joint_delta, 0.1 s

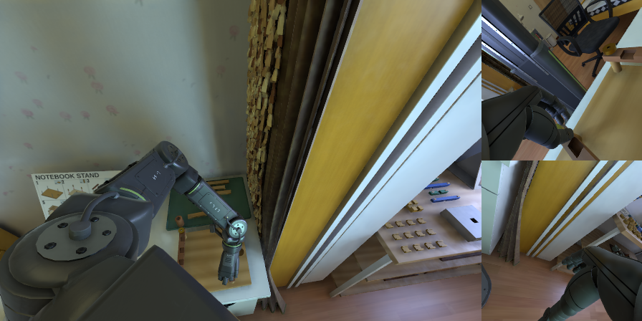R joints -25 38 -33 86 -10 -17 42, 223 -260 735, -9 -3 -100, 95 29 -10, 81, tips 13 -10 103, 18 89 104, 3 90 105, -11 90 102, -24 88 86. L joints 62 42 -126 93 -74 48 60, 251 206 845, 0 0 -100, 92 40 0, 13, tips 12 -27 104, 20 -52 105, 5 -53 106, -8 -34 55, -18 -33 50. Torso joints 924. Base. Head 35 45. Camera 118 47 1597, 58 41 -70, 58 -81 0

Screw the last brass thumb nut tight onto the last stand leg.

R501500499500500500500500 L508505499512498503507499t500501500i500500500m500501500r500500500l500500500 B500500500 E499500
